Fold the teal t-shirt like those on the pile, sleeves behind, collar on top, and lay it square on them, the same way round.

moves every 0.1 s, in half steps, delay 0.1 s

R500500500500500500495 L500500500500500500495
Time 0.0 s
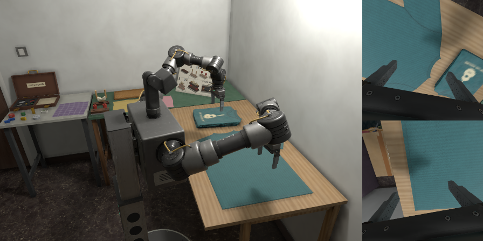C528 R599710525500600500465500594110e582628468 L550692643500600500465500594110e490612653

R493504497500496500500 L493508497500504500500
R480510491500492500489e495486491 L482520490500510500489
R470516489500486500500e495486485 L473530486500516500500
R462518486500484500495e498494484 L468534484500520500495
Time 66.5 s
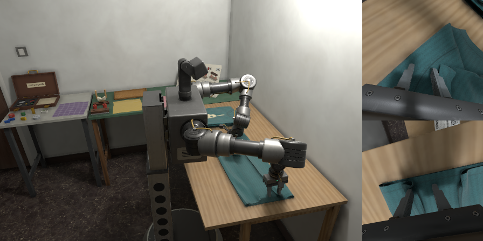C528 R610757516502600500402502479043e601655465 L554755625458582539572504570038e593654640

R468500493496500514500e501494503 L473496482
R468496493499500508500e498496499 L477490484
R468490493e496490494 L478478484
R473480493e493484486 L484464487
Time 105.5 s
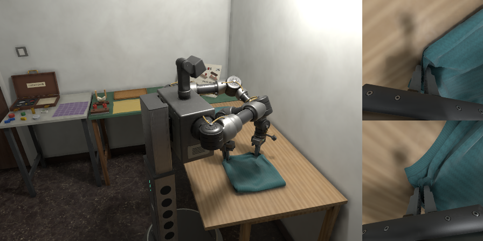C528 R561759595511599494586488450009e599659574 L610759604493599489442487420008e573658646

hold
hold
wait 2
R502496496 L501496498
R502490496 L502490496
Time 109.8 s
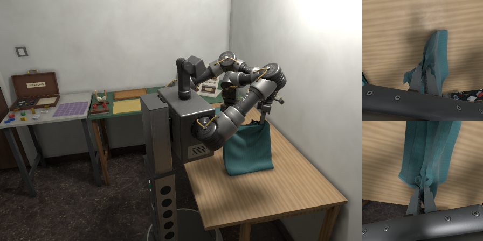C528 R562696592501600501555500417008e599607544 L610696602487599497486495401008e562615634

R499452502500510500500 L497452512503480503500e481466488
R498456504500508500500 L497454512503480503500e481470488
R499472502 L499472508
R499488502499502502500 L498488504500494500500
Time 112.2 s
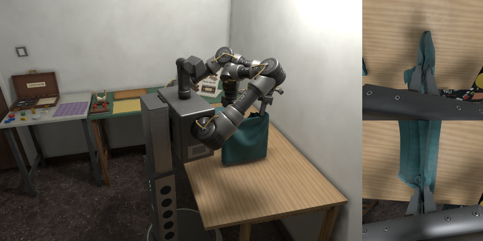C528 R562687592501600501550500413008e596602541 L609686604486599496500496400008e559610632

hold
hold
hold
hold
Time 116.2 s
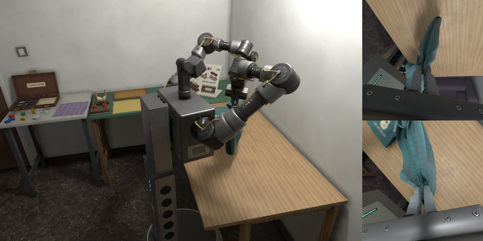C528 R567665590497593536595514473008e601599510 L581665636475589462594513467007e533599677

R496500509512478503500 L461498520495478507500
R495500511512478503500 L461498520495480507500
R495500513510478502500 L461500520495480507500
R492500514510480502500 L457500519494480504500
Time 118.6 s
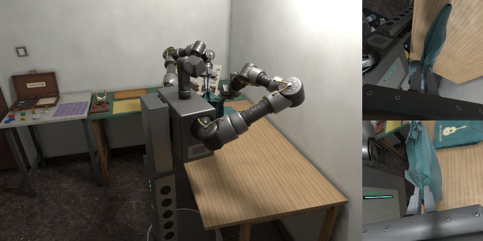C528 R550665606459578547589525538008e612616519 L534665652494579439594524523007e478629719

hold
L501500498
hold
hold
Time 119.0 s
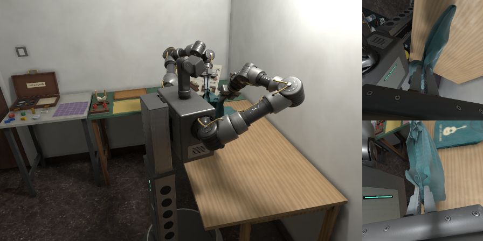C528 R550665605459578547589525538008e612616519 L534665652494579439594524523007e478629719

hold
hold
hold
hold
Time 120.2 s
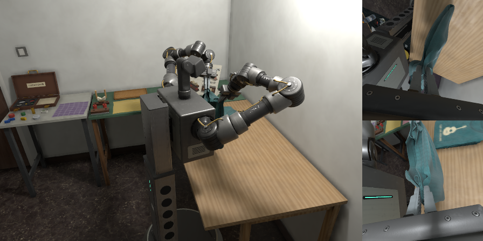C528 R550665606459578547589525538008e612616519 L534665652494579439594524523007e478629719

hold
hold
hold
B499500500
B491500500
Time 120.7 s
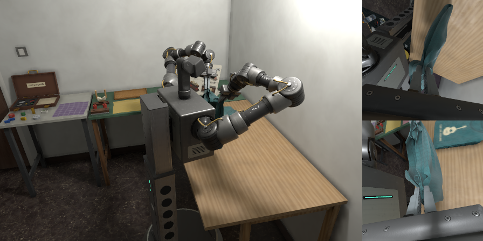C528 R550665606459578547589525538008e612616519 L534665652494579439594524523007e478629719

B478500500
B463500500
B452500501
B446500501
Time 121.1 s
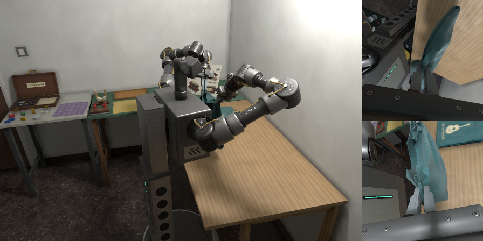C528 R540665602458578546589525538008e599616514 L524666648494578438594525522007e464629713

B447500500
B453500500
B464500500
B479500500
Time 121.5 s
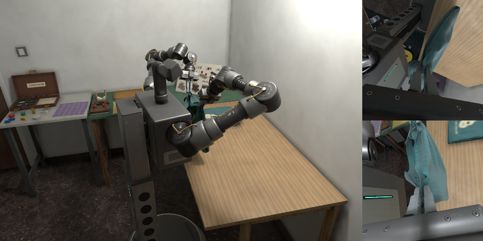C528 R518665592459578547589524538008e580616506 L502665639495579439594524523007e445629705

B493500501
B499500506
B501500513
B501500522
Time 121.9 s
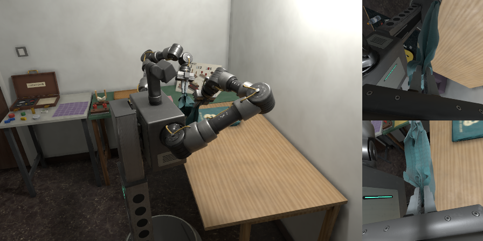C528 R515665592458578546589525538008e578616506 L499665638495579439594524523007e442629704

B500500530
L494498500 B499500537
R497498501 B500500543
L499500502 B501500550
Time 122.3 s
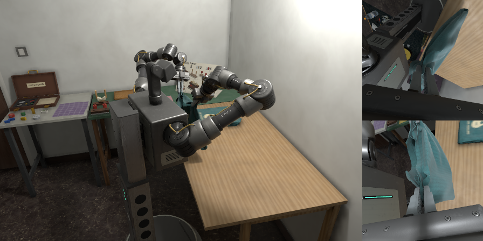C528 R510665598454578542585525547008e583616521 L489665642501579438591524533007e423629702

R501500503500498500500 B500500556
L499500502500498500500 B500500561
B500500566
B500500571
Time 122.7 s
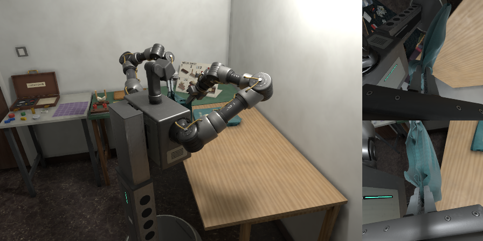C528 R502665606448578534576525560008e585616539 L475665647511579439585524546007e403629696

L498500499 B500500574
B500500578
B500500581
B500500580
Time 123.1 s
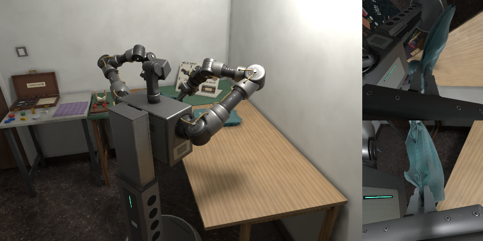C528 R488665615441578521560525576008e584616569 L452665649524579443572524565007e370630681

B500500583
B500500583
B500500582
B500500580
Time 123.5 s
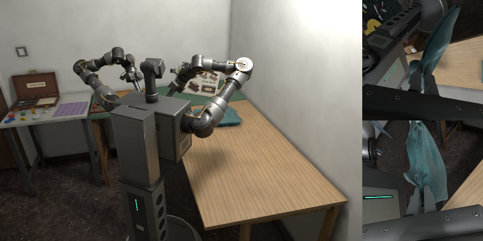C528 R470665621438578506540525588008e575616600 L427665645538579451554524581007e340630656

B500500577
B500500575
B500500570
B500500565
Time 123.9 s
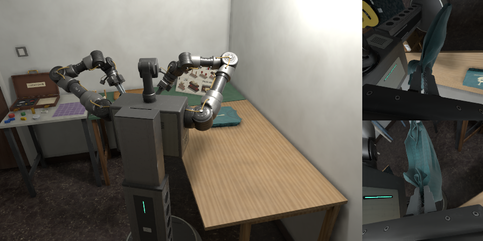C528 R450665623439578489515525596008e555616633 L403665634549579463530524592007e314630618

L503498499 B500500561
B500500556
B500500548
B500500543
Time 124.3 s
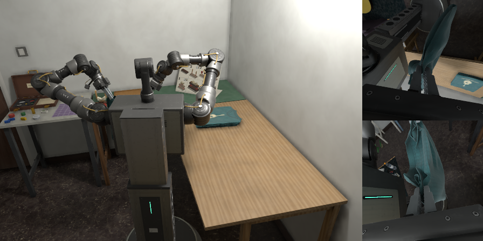C528 R438665621441578480499525597008e542616646 L389665625555579471515524596007e306630599

L502500501 B500500535
B500500528
B500500520
B500500512
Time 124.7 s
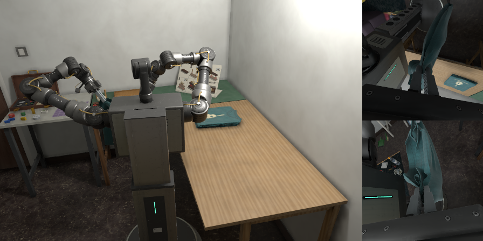C528 R430665619444578473488525596008e531616655 L381665617558579478504524597007e301630582

R504500500 L504498502500502500500
B505500501
R502500501500502500500 L502500501 B515500499
R500500504 B525500499
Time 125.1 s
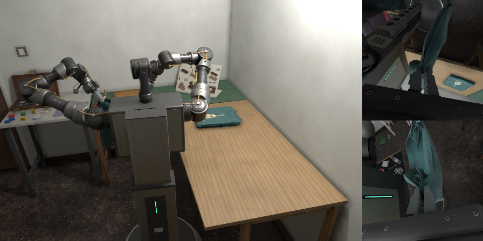C528 R429665619444578472486524596008e528616660 L380665616558579479503524597007e301629581

B535500500
B543500500
B550500500
B558500500
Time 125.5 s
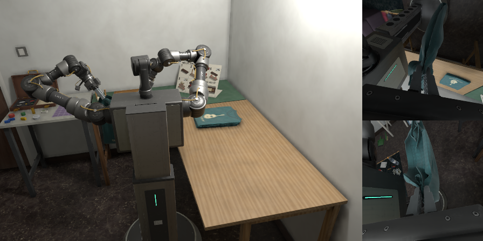C528 R427665636444578473487524596008e526616677 L378665633558579479503524597007e298629599

B563500500
B564500500
B565500500
B566500500
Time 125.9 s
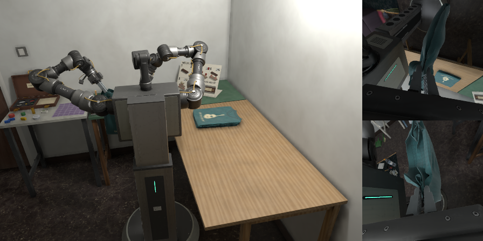C528 R423665660444578472487525596008e523616698 L374665658558579479503524597007e295629620

B565500500
B560500500
L501498498 B557500500
B550500500
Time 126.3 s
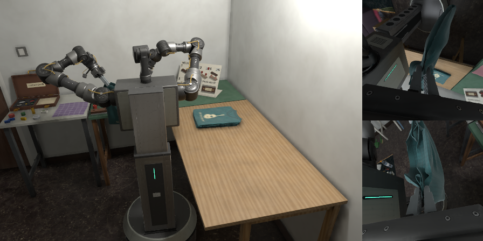C528 R419665691444578472487525596008e518616732 L370665689558579478503524597007e291629654

B541500500
B532500500
B523500500
B513500500
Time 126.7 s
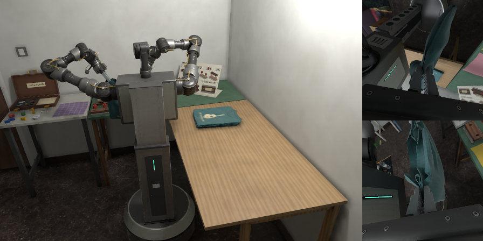C528 R417665709444578472487525596008e516616747 L368665706558579478503524597007e289629669

B504500499
B501500494
B502500487
B503500480
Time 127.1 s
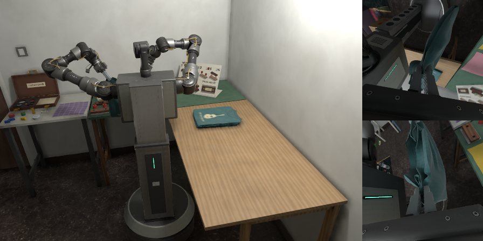C528 R417665710444578473488524596008e518616747 L368665708558579478504524597007e289629673

B505500473
B506500466
B508500460
R503498499 L503498499 B509500453
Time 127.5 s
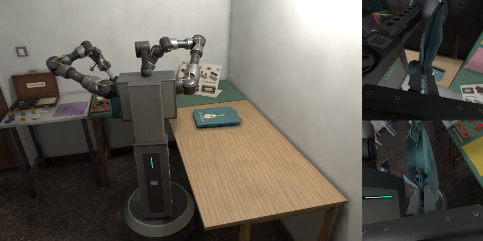C528 R424665715442578478497525597008e528616742 L375665717556579473513524596007e293629691

B510499448
B510499443
B511499439
B513499434
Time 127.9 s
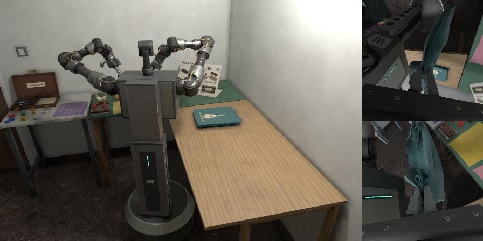C528 R434665721439578487511525596008e540616734 L386665730551579465526524593007e300629713

B514499429
L504500502 B514499426
B514499424
R503500499 B515499421
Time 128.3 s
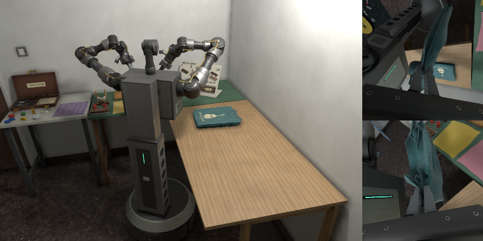C528 R454665727438578502534525591008e562616711 L410665748541579454548524584007e326629757

B515499419
B516499417
B516499417
B516499417
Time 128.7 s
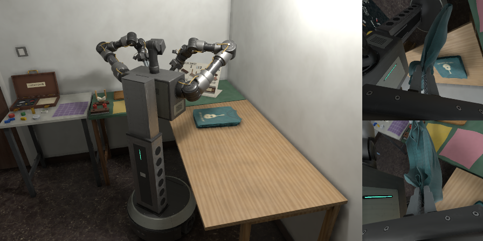C528 R473665728440578515553525581008e573616692 L434665758530579446565524572007e350629781

B516498416
B515499420
B515498422
B514499425
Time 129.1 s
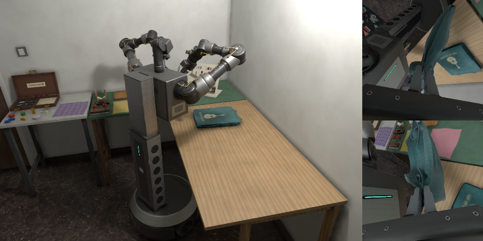C528 R497665724446578532573525563008e583616658 L468665763514579440583524550007e398629812

B514499427
B513499431
B512499434
B511499440
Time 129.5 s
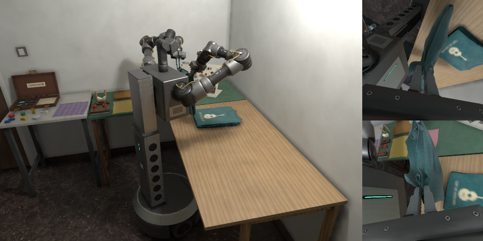C528 R513665716455578543586525546008e583616633 L494665761500579438592524531007e436629823

B511499444
B510499450
L497500501 B508499457
B507499463
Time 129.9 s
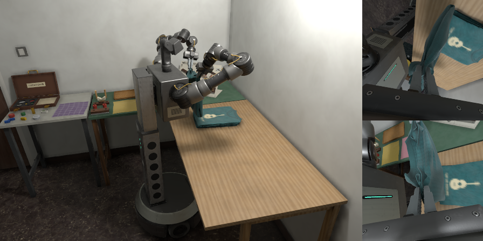C528 R525665707462578550592525531008e580616615 L513665755490579439596524515007e464629826

R496498500 B506499469
B504499476
B503499482
B502499489
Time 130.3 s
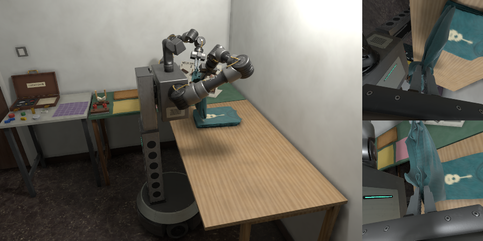C528 R530665702467578553594525523008e578616606 L522665751484579440597524507007e479629826

hold
L497500501
hold
hold
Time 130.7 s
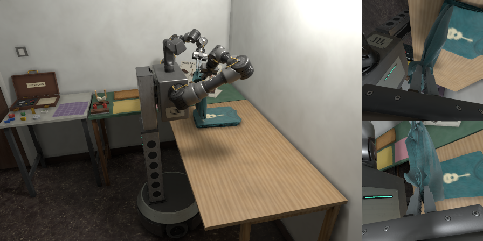C528 R531665702468578553595525521008e577616606 L523665750484579440597524506007e480629826

R500500500
hold
L500498500
hold
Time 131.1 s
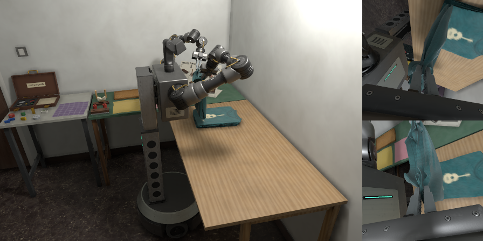C528 R530665702468578553595525521008e577616606 L523665750484579440597524506007e480629826

hold
hold
B500500500
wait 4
R496502498 L499502497
R491506496498502499500 L496504494
R484512496 L489510495
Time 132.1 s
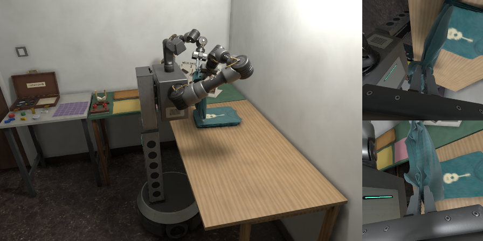C528 R530665702468578553595525521008e577616606 L523665750484579440597524506007e480629826

R482514497 L482514497
R479518498 L477518497
R477520497 L477520497
R478522495 L477522497500502500500
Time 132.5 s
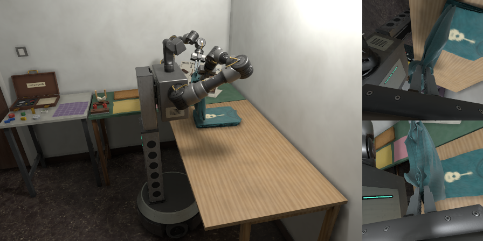C528 R526669701468579553595524520008e578616608 L520669749484579440597524506007e477633827

R478522495 L480522496
R482522497 L484522497
R486522498 L487522499
R494522500 L494520500
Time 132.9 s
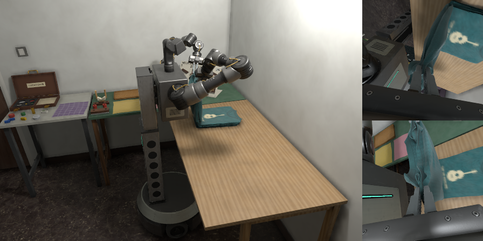C528 R522673700469579553595524520008e579618611 L516673749483579441597524505007e474636829

R498520499 L498520499
R503518499 L500518500
R503516499 L503516499
R506516500 L506516500
